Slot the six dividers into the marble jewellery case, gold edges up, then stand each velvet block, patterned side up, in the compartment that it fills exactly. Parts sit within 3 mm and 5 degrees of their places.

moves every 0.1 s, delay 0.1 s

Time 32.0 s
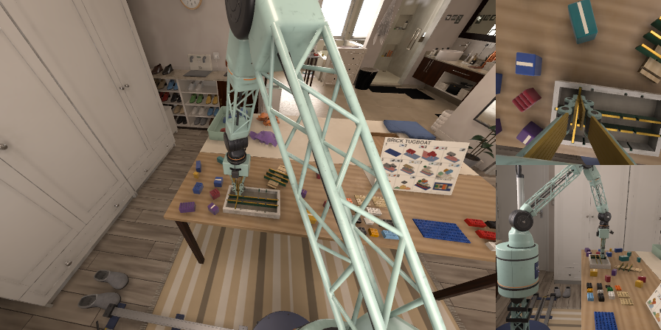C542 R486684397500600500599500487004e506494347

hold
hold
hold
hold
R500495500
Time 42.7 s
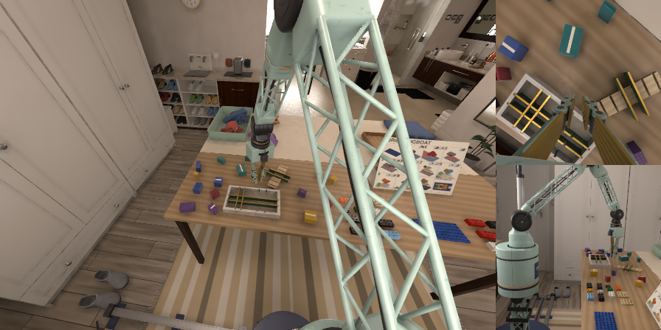C542 R517676418499600499587502549018e532494355

R540503536502471499500
R534501530502475499500
R525501522502481499500
R518502516502487498500
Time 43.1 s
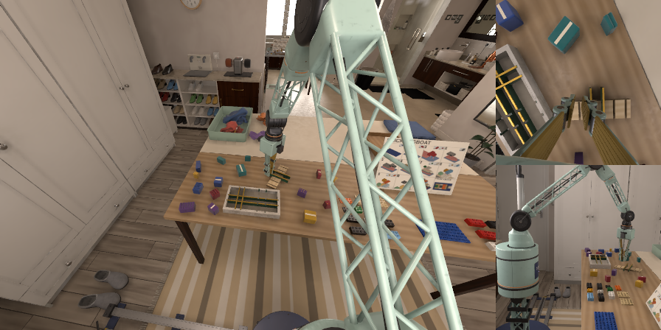C542 R533676432499600498560502580018e542500361

R511503510502492498500
R504503505502496499500
R502502502501498499500
hold
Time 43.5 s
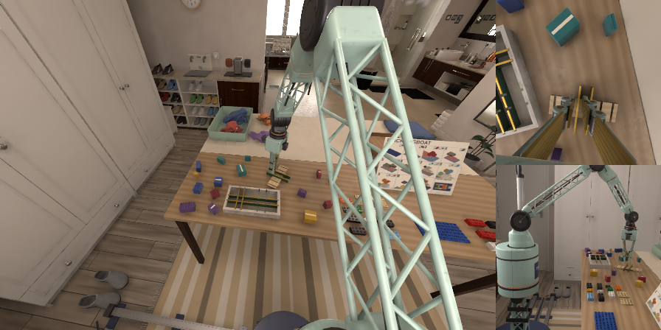C542 R537677436499600499552501586018e543501362

hold
hold
hold
hold
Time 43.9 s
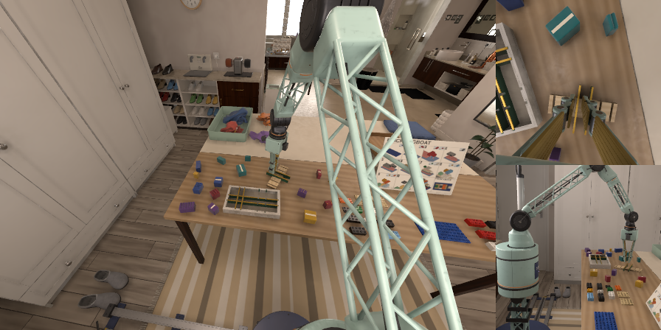C542 R537678436500600500551500586018e543501362

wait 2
R500508500
R500516500
R500519500
R500514500
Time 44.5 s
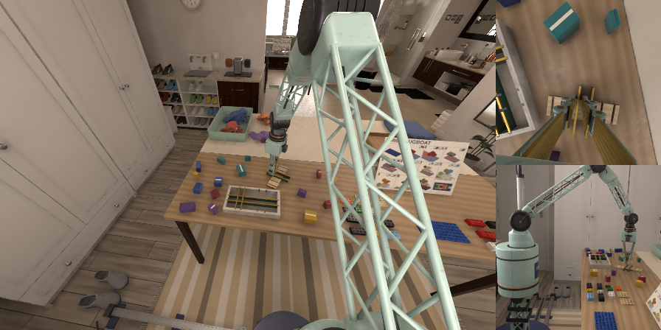C542 R537683436500600499551500586018e542504364

R500509500
R500507500
R500503500
hold
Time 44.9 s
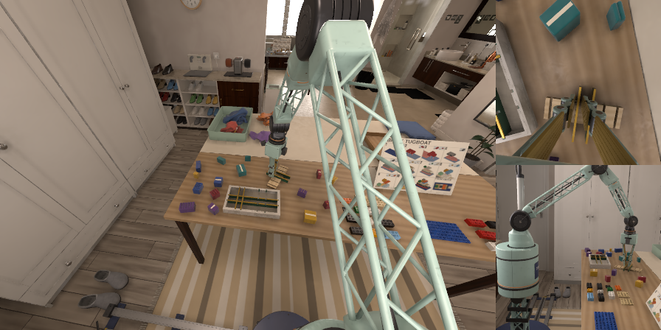C542 R537686436500600500551500586018e542506366

R500500500
hold
R500500500500500500482
hold
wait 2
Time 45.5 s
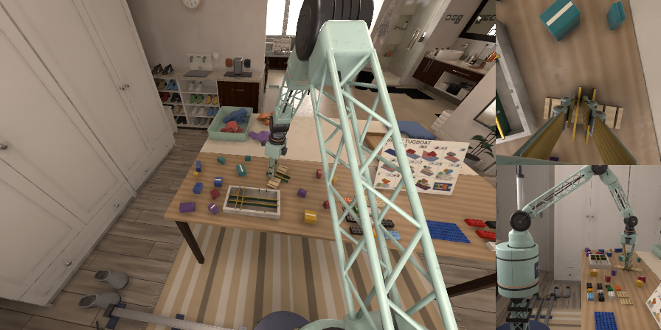C542 R537686436500600500551500586015e542506366

hold
hold
R500499500
R500495500
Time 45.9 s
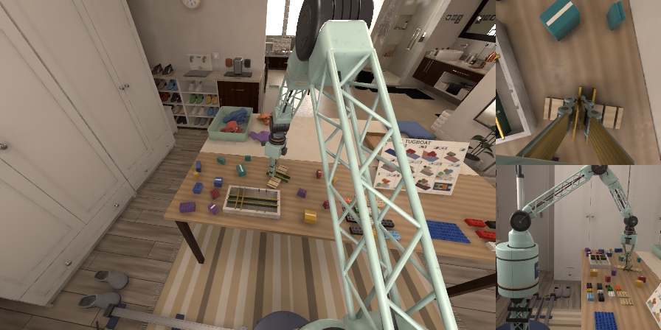C542 R537686436500600500551500586004e542506366

R500489500
R500483500
R499479498500502500500
R495476492500510500500
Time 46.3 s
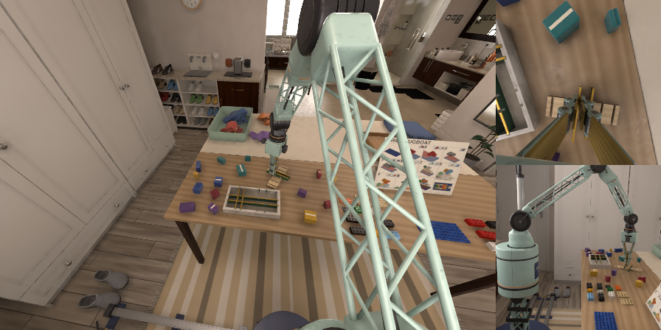C542 R537679435500600500552500585004e542502362

R490475483500519500500
R483483470499527500500
R477493459499531500500
R474500453499533500500
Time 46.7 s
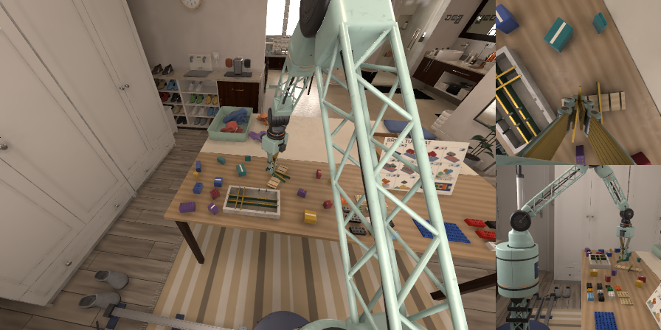C542 R530672424500600501579499561004e538492354

R474502452498533501500
R474502453498533501500
R474503454497533501500
R478502460498529501500
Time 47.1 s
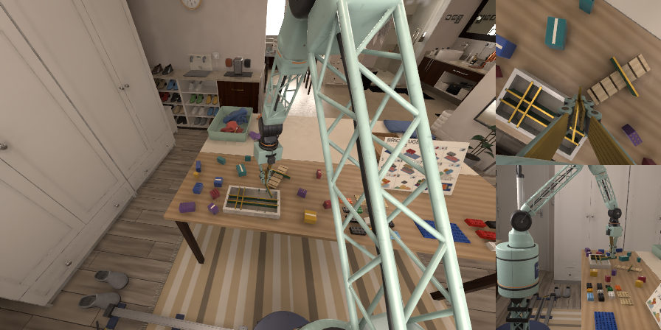C542 R519673405500600502598499518004e530486346

R483502468498523501500
R488504478498516501500
R492505486498512501500
R496505493498507501500
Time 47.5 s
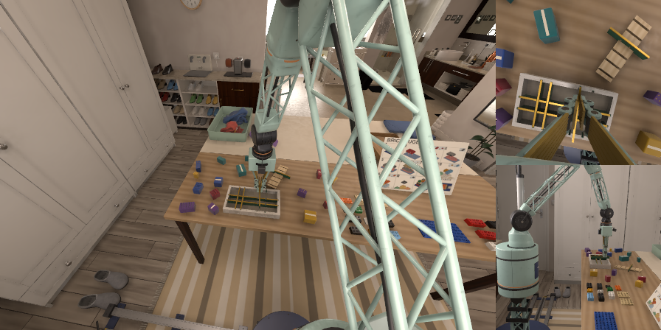C542 R514674394500600501600500491004e526484343

R498504497499503501500
hold
hold
hold
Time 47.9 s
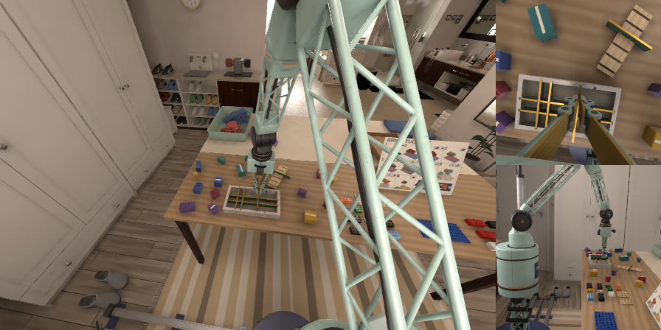C542 R513675393500600500599500488004e526484344

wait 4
R500501500
R500503499
R500505498
R500505499500501500500
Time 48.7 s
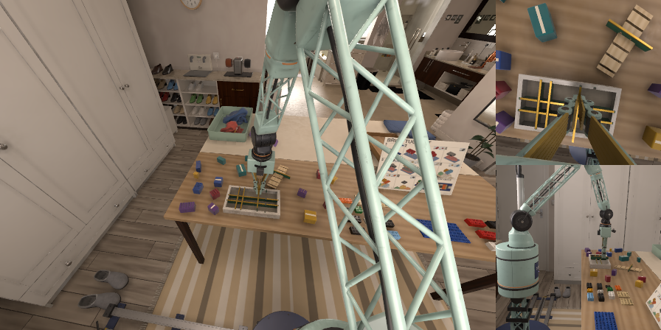C542 R513676393500600500599500488004e526485345

R500505500
R500504500
R500503501
R500501503
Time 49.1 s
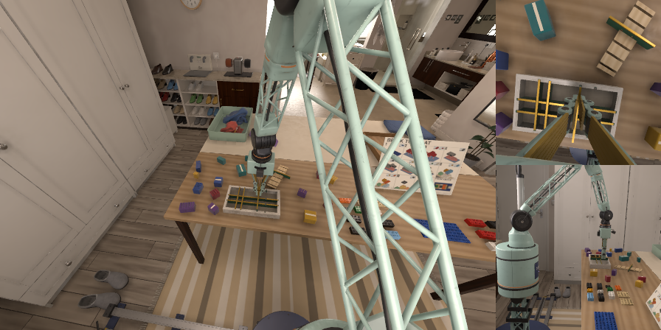C542 R513678393500600499599500487004e525486346

R501502503
R501503501
R500505501
R500505501
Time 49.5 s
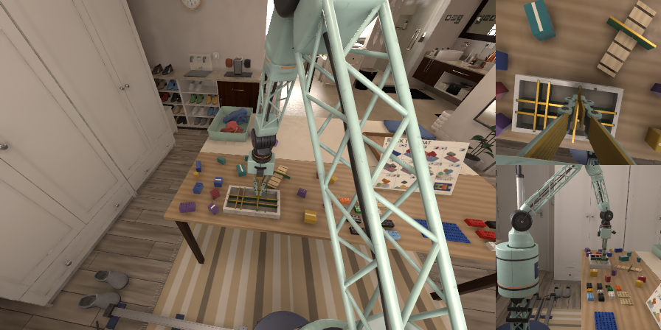C542 R514679393499600500599501487004e525487347

R500505500
R500506500
R499506500
R500506500
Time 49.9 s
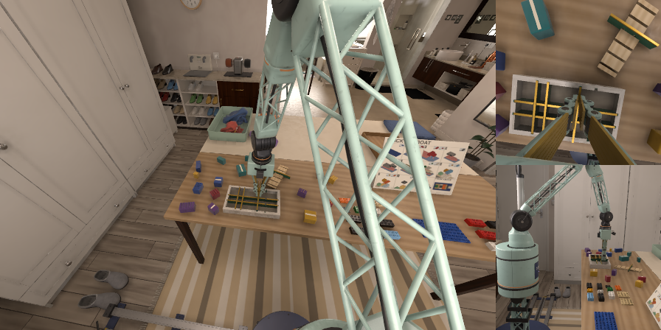C542 R513681393500600500599500487004e525488348

R500506500
R500506500
R500505500
hold
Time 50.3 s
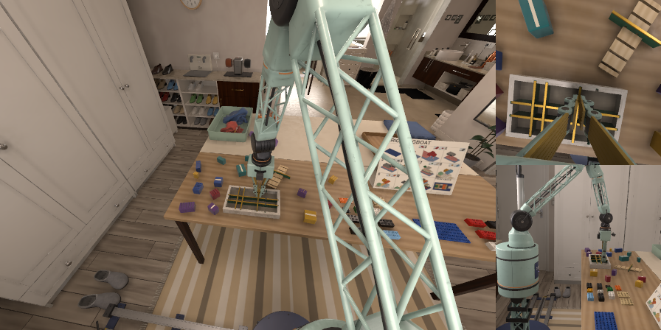C542 R513684393500600500599500487004e525490349

hold
hold
hold
R500501500500500500512
hold
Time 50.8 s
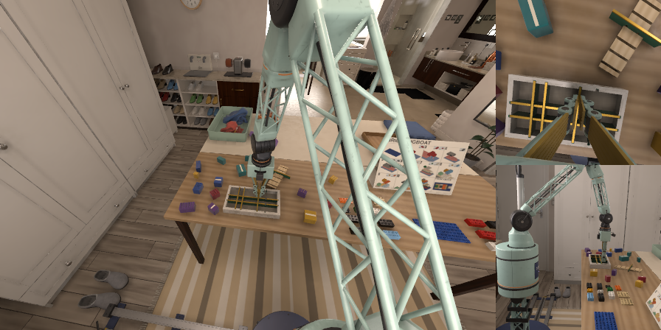C542 R513684393500600500599500487004e525490350

hold
hold
hold
hold
R500494500
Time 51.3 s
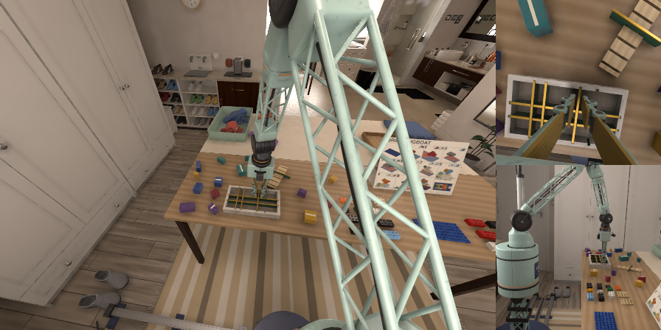C542 R513684393500600500599500487018e525490350

R501484501500499500500
R509478509500492500500
R523480522500481499500
R536488535499473500500
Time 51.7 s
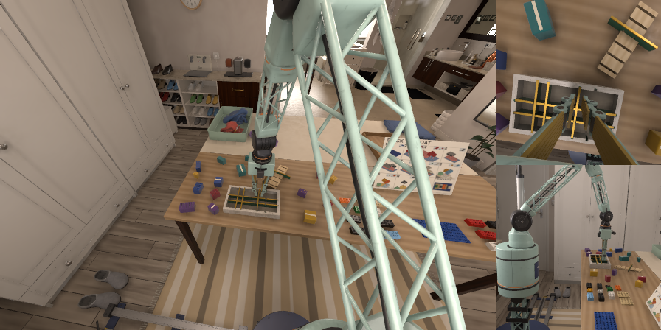C542 R516678396500600501600500495018e529486347

R541496539499469500500
R543501541500468500500
R543502540501468499500
R543502540501468499500
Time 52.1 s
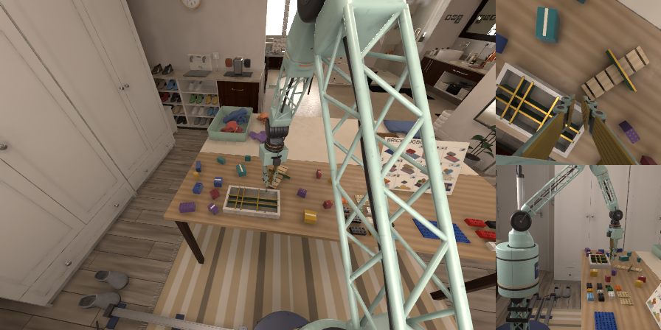C542 R533675412499600499592501539018e542491353

R543503541501468499500
R539503537502471499500
R533503531502476499500
R525502524502482499500
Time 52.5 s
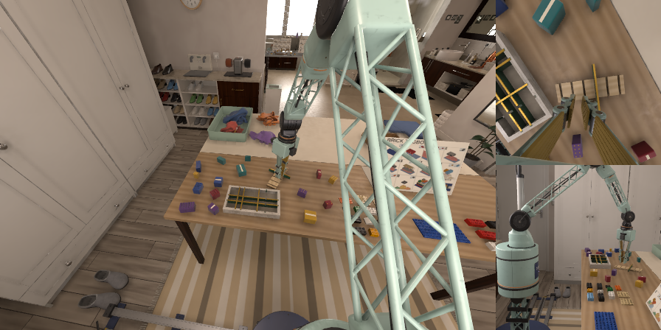C542 R549676428499600498566502575018e552497359

R518502517502487498500
R510503510502492498500
R505503505502495499500
R502504502
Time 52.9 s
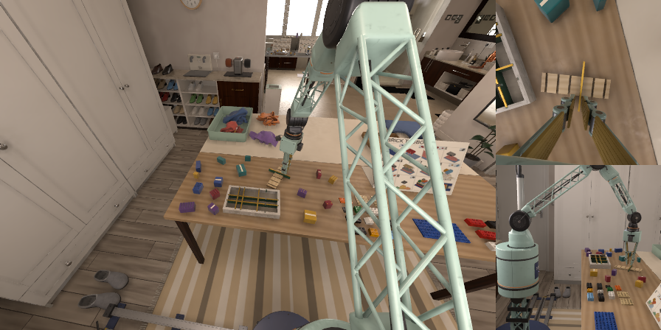C542 R556677434499600499552501585018e555500362

hold
hold
hold
hold
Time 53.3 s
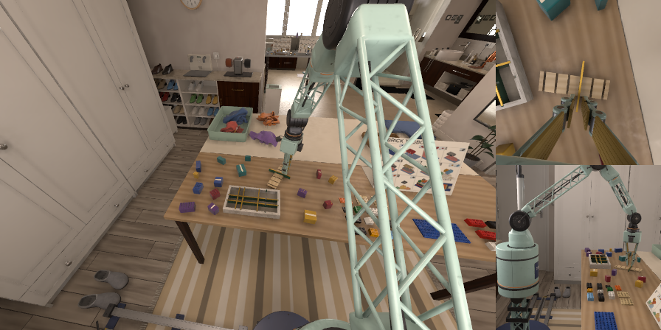C542 R556678434500600500552500586018e555500362

hold
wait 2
R500507500
R500515500
R500518500
